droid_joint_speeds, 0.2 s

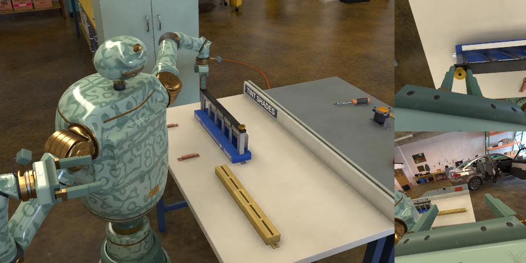R joints -3 48 74 132 -76 99 -47, 255 -348 478, 59 81 -7, 81 -58 3, 110. L joints 66 128 -111 57 -70 79 -73, -100 780 180, 0 1 -100, 55 -83 0, 26. Torso joints 389. Base. Camera 852 -856 1025, -45 73 -51, 86 51 -2

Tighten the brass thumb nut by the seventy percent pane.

[0.00, 0.00, 0.00, 0.01, 0.00, -0.01, 0.01, 0.00, 0.08, -0.02, 0.04, -0.04, -0.16, 0.09, -2.18, 1.00, 0.000, 0.000, 0.000, 0.00]
